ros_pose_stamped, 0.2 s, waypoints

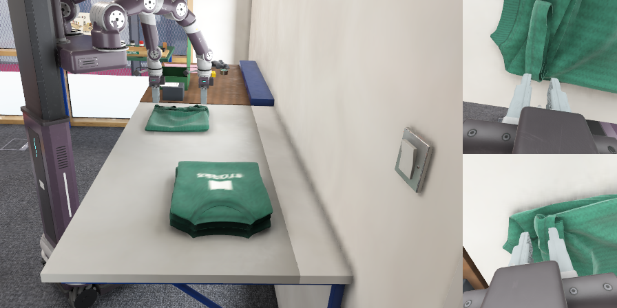R 550 -157 71, 1 0 -100, -67 -75 -1, 25. L 374 -6 68, 0 0 -100, -66 -76 0, 25. Base. Camera -658 -1576 632, 64 64 -41, 72 -69 5
right_pose: {position: {x: 0.5499, y: -0.1572, z: 0.0712}, orientation: {x: -0.934, y: 0.356, z: -0.002, w: 0.002}}
right_gripper: {position: 0.0251}
left_pose: {position: {x: 0.3736, y: -0.0064, z: 0.0682}, orientation: {x: 0.937, y: -0.350, z: 0.001, w: 0.000}}
left_gripper: {position: 0.0248}
base: {forward: 0.0000, left: 0.0000, turn_left: 0.000}

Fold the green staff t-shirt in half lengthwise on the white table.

right_pose: {position: {x: 0.5300, y: -0.1715, z: 0.0732}, orientation: {x: -0.934, y: 0.356, z: 0.000, w: 0.002}}
left_pose: {position: {x: 0.3626, y: -0.0261, z: 0.0700}, orientation: {x: 0.937, y: -0.351, z: 0.000, w: 0.000}}
base: {forward: 0.0005, left: 0.0006, turn_left: 0.000}
